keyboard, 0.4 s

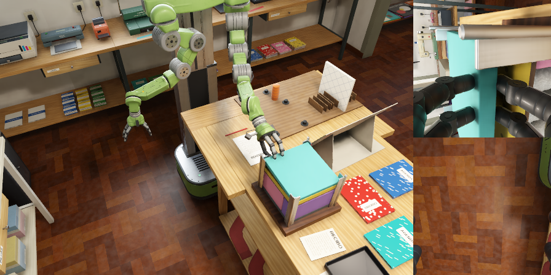R -477 1264 1321, -11 99 -8, 91 13 40, 126, tips 18 -74 147, 18 74 147, -18 74 147, -18 -74 147. L 239 996 879, 37 44 -82, -16 90 41, 16, tips 18 18 146, 18 -14 144, -18 -14 144, -18 18 147. Base. Camera 2070, -4 70 71, 100 6 0

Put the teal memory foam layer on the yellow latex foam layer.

L> a1 f1 w2 j1 x15 thumb 0 3 2 index 0 -2 1 middle 0 -3 1 ring 0 6 3
